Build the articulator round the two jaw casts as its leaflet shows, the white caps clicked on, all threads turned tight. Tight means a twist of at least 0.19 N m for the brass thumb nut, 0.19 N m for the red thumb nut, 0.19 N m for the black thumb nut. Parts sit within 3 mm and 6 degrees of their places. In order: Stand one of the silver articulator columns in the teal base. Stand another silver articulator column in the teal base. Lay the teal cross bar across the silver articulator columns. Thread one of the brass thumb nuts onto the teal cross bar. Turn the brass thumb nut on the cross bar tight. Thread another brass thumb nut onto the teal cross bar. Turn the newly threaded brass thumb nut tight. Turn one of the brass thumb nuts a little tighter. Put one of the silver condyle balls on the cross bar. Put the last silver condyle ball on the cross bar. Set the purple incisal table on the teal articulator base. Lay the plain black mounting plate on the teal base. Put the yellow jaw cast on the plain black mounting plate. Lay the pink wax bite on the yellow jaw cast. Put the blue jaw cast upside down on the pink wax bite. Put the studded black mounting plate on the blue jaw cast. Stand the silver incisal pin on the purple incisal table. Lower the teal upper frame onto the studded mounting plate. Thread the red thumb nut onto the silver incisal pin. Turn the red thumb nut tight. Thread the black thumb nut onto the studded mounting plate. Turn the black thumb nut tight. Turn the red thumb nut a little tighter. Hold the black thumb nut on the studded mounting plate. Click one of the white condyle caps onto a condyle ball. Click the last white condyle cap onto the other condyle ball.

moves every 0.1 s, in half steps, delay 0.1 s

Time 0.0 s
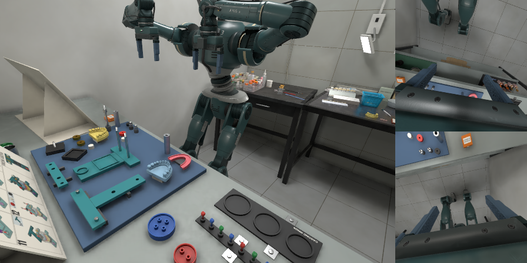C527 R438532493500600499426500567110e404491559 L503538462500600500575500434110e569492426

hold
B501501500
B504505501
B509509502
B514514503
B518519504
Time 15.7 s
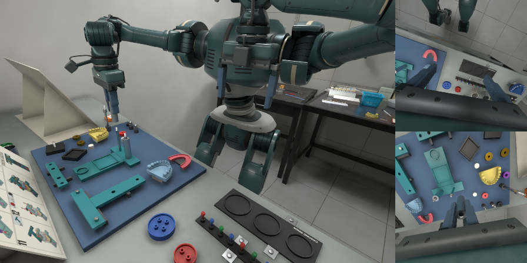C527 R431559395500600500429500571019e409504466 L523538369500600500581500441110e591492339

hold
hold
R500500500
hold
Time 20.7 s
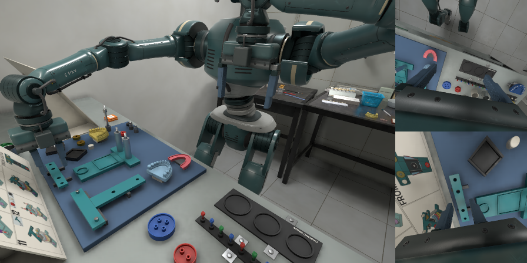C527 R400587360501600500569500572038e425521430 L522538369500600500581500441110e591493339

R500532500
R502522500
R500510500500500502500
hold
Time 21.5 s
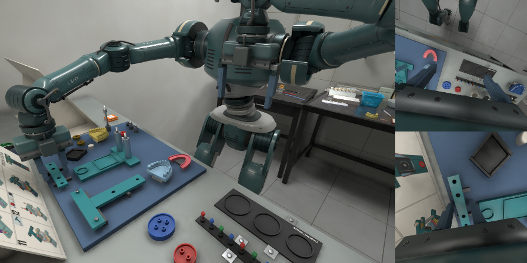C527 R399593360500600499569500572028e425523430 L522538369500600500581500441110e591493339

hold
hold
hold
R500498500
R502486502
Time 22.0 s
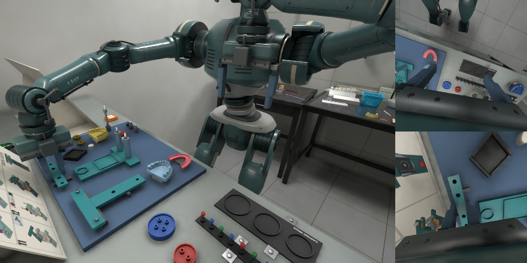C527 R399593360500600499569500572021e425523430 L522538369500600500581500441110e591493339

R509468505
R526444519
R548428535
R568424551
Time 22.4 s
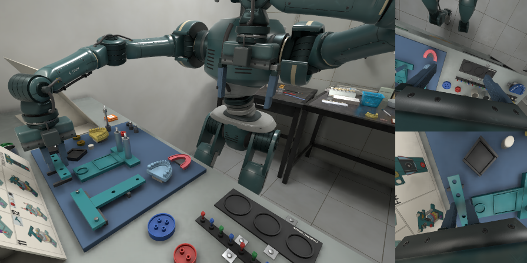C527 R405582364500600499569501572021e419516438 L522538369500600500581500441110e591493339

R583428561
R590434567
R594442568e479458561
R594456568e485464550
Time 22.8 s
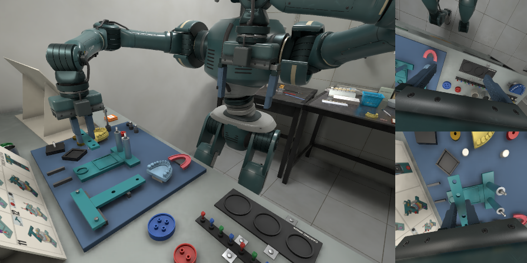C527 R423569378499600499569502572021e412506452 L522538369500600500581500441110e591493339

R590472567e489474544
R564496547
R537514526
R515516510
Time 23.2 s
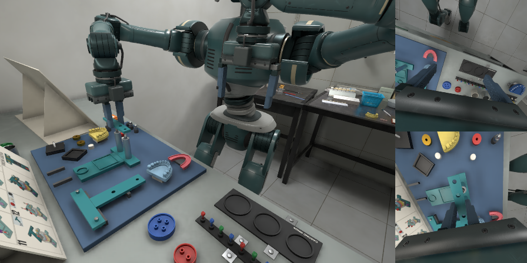C527 R436567388499600499569501572021e411504458 L523538369500600500581500441110e591492339

hold
R502500500
hold
hold
R500504498
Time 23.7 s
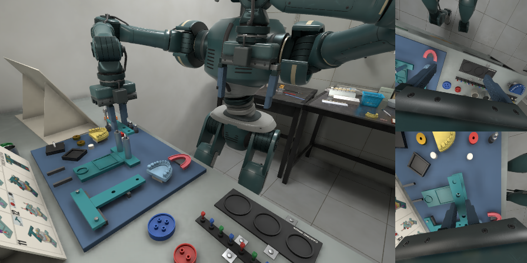C527 R437568388500600499569501572021e411504458 L522538369500600500581500441110e591492339

R502510498
R502512500
R500514500
R500516500
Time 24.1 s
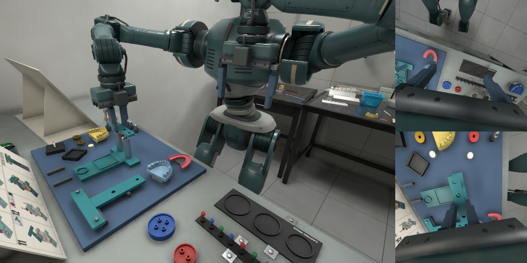C527 R437570388500600500569501572021e411505458 L522538369500600500581500441110e591492339

R500518500
R500518500
R500518500
R500512500
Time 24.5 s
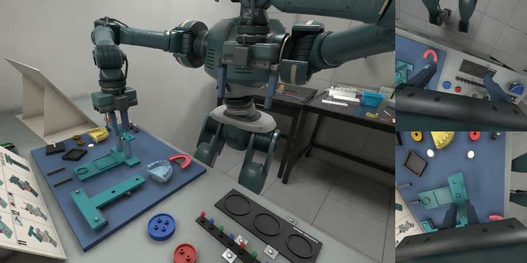C527 R437573388500600500569501572021e411507457 L522538369500600500581500441110e591492339

R500506500
hold
hold
R500502500500500500520
hold
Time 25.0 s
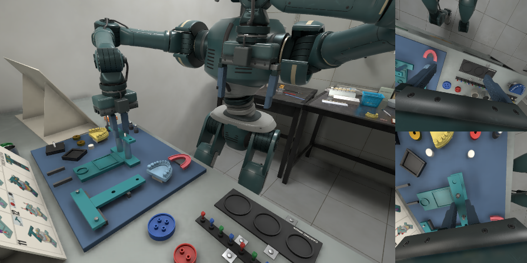C527 R437574388500600499569501572021e411507457 L522538369500600500581500441110e591492339

hold
hold
hold
hold
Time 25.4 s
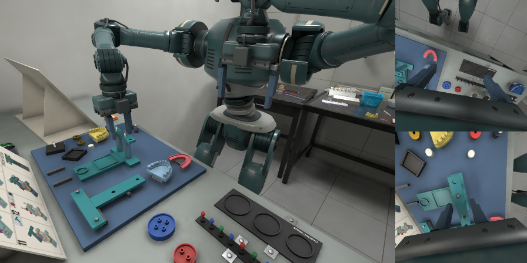C527 R437575388500600499569501572041e411507457 L522538369500600500581500441110e591492339

R500492500
R498476500
R481462506500486500500
R446456520500458500500
R413470532500432500500
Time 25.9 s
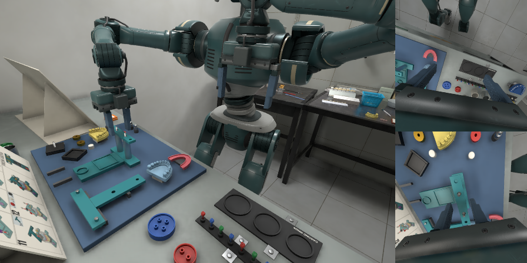C527 R435569389500600500563501577041e410505461 L523538369500600500581500441110e591492339

R392502540500414500500
R386534545500408500500
R384552545500408500500e492526551
R394562540500416500500e496522533
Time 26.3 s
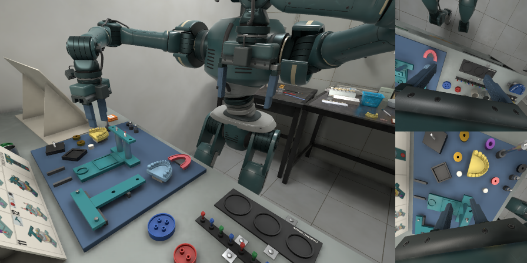C527 R412571397500600499508501600041e407509474 L522538369500600500581500441110e591492339

R405572537500424502500
R427570528500440502500
R456554517500462502500
R481534508500482500500
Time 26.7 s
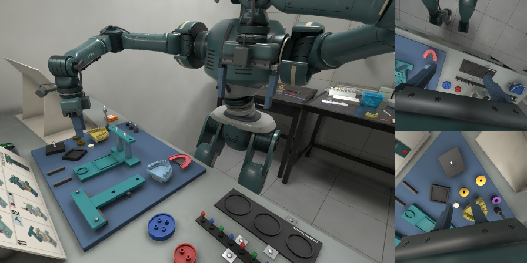C527 R394585404500600499460501592041e407515477 L522538369500600500581500441110e591493339

R494516503
hold
hold
R502516498
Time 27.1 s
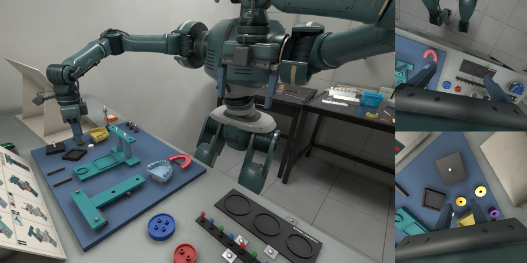C527 R393588405500600499456501590041e407516477 L522538369500600500581500441110e591493339

R502530498
R500532500
R500522500
R500512500
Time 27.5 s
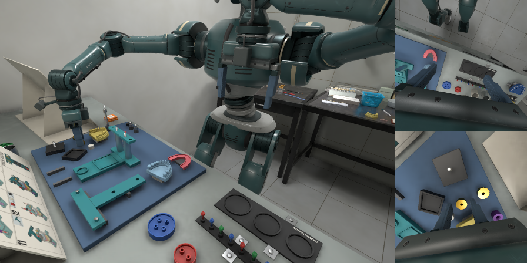C527 R393593404500600499456501590041e407518476 L522538369500600500581500441110e591493339

hold
hold
hold
R502500500500500500460
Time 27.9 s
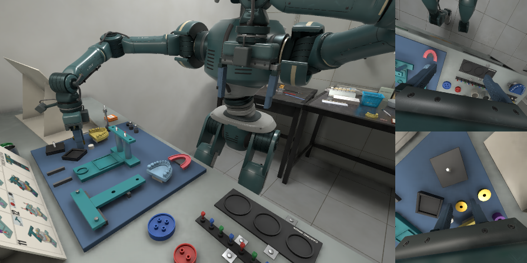C527 R393594404500600499456501590041e407518476 L522538369500600500581500441110e591493339

hold
R500500500
hold
hold
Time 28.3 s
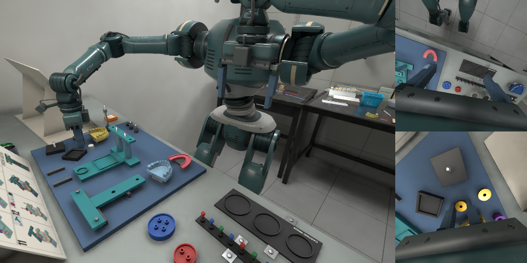C527 R393594404500600499456501590024e407518476 L522538369500600500581500441110e591493339

hold
R500492500
R502478500500498500500
R510452495500492500500
R523426489500484500500
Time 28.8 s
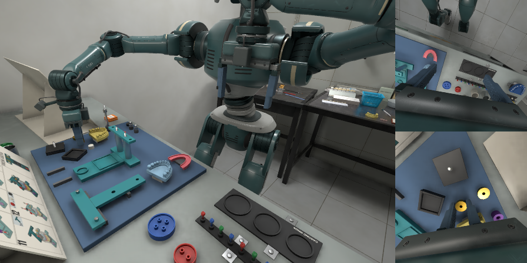C527 R394590404500600499454501589024e407516476 L522538369500600500581500441110e591493339

R544412479500468500500
R569414468500450500500
R588428462502438500500e504464467
R600442457502430500500
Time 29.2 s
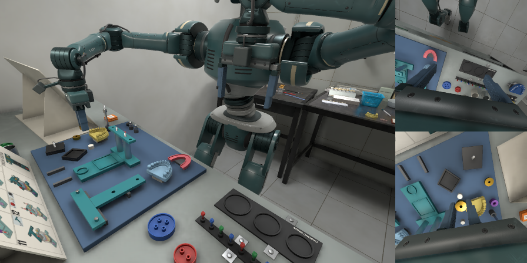C527 R407572398500600499427501569024e407510474 L522538369500600500581500441110e591493339

R606456454500426500500
R611468451500422500500
R608480454500424500500
R602492457500428500500
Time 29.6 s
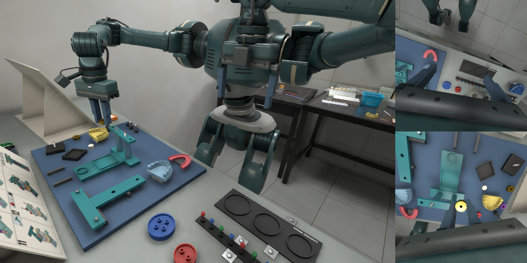C527 R429565389499600499402499520024e410506461 L522538369500600500581500441110e591493339

R583502465500442498500
R554512476500462498500
R525514489500482498500e508498479
R510508497500492500500e503498492
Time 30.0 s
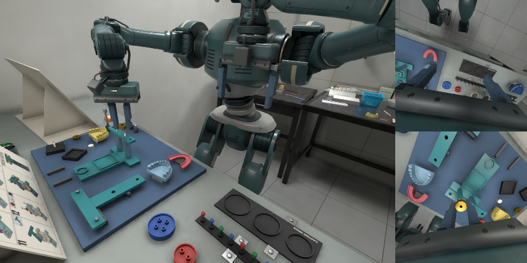C527 R442567383500600500401500489024e412506452 L522538369500600500581500441110e591492339

Re500498500
R500500500
hold
R498502500
R498506500
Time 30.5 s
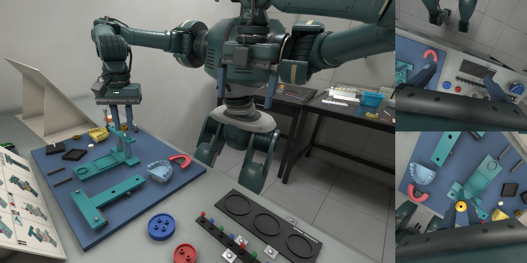C527 R442567383500600500401500488024e412506452 L522538369500600500581500441110e591492339

R498512500
R498514500
R500514500
R500512500
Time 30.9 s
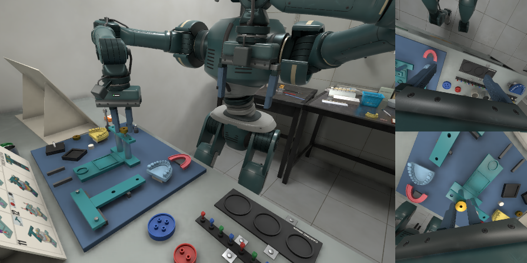C527 R442569383500600500401500488024e412507452 L522538369500600500581500441110e591492339

R500512500
hold
hold
R500502500500548500500
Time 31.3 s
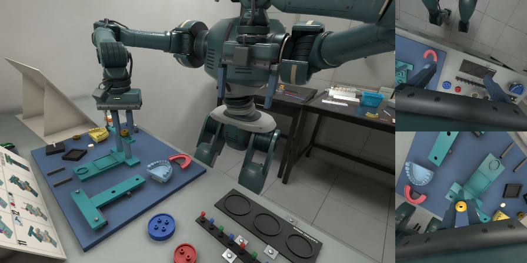C527 R442570383500600500401500488024e412508452 L523538369500600500581500441110e591492339

R500502500500598500500
R500502500498620500500e500492502
R500502498500622500500
R500502498500622500500
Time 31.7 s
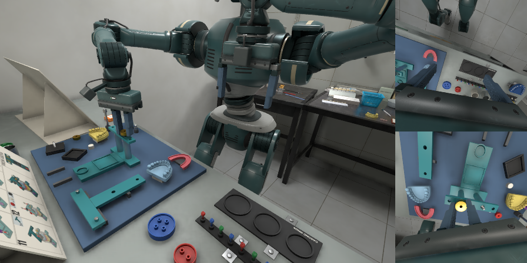C527 R442571383500600499415500552024e412507452 L523538369500600500581500441110e591492339

R500502498500622500500
R500502498500620500500e502494498
R500502498500620500500
R500502498500622500500
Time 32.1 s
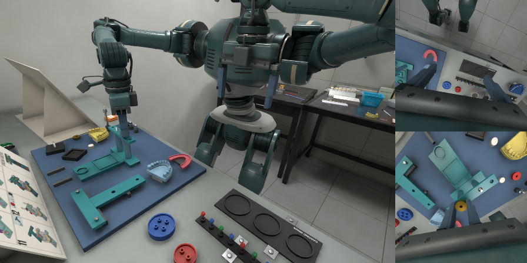C527 R442571383500600500486501599024e413506452 L523538369500600500581500441110e591493339

R500502498500622500500e500490502
R498502498500622500500
R498502498500622500500
R498502498500622500500
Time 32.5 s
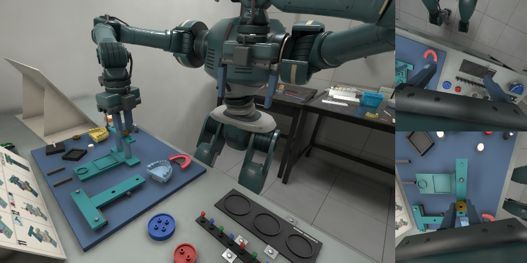C527 R442571383500600499567500574024e413505452 L523538369500600500581500441110e591492339

R498502498500622500500e502490500
R498502498500620500500
R498502498500620500500
R498502498500622500500
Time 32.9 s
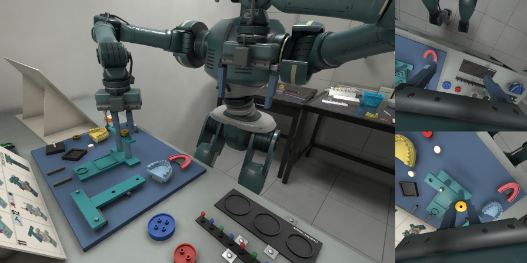C527 R442571383500600499600500495024e413503452 L523538369500600500581500441110e591493339

R498502498500622500500e504490496
R498502500500622500500
R498502500500622500500
R498502500500622500500e504488498
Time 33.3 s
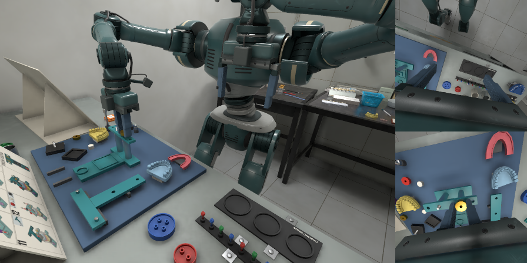C527 R442571383500600499560499420024e414501451 L523538369500600500581500441110e591492339

R498502500500622500500
R498502500500622500500
R498502500500622500500
R498502500500622500500e504488498
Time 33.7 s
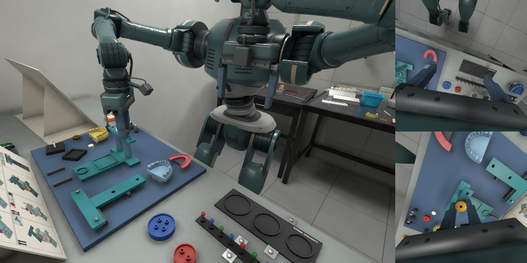C527 R442571383500600499476499403024e414499451 L523538369500600500581500441110e591492339

R498502500500614500500
R498502500500572500500
R498502498500528500500
hold
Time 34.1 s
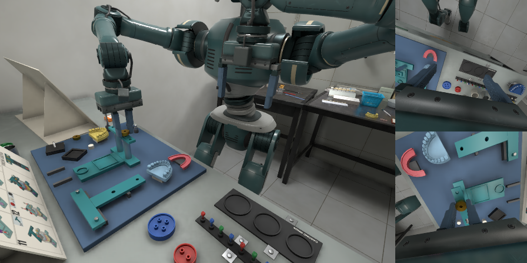C527 R442571383500600500423500437024e415497451 L523538369500600500581500441110e591492339

hold
R498502500500498500510
hold
hold
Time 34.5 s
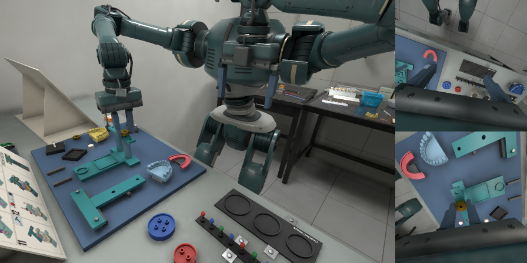C527 R442571383500600500422500437033e415497451 L522538369500600500581500441110e591492339

hold
R500498500500492500500
R500498498500454500500
R500500498500412500500
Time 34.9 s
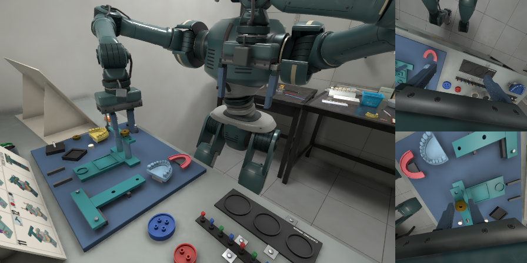C527 R442571383500600500426500433034e415498451 L522538369500600500581500441110e591492339

R500500500500390500500
R500500500500386500500e498504502
R502500500500384500500
R502500500500384500500
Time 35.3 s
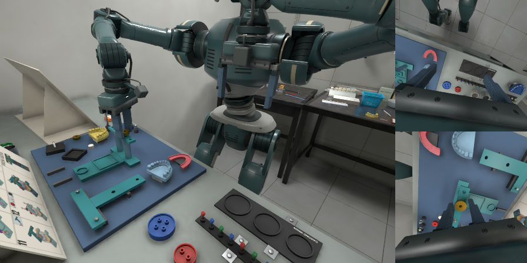C527 R442571383500600499495499400034e414499451 L522538369500600500581500441110e591492339

R500500500500384500500
R500500500500384500500
R500500500500384500500
R500500500500386500500e498504502
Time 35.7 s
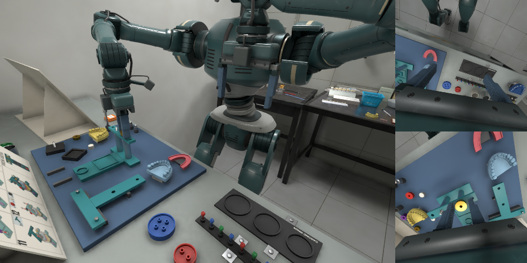C527 R442571383500600500571500430034e413502451 L522538369500600500581500441110e591492339

R500500500500386500500
R500500500500384500500
R500500500500384500500
R500500500500384500500
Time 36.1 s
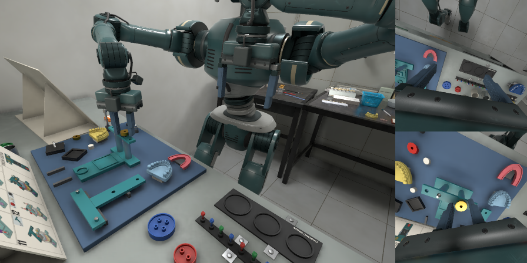C527 R442571383500600499600500505034e413504452 L522538369500600500581500441110e591492339

R500500500500384500500e500502500
R500500500500386500500
R500500500500386500500
R500500500500384500500
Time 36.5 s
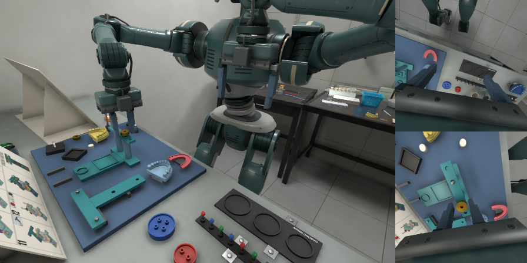C527 R442571383500600499563501578034e413505452 L523538369500600500581500441110e591493339

R500500500500384500500
R500500500500384500500e502502496
R500500500500386500500
R502500500500386500500
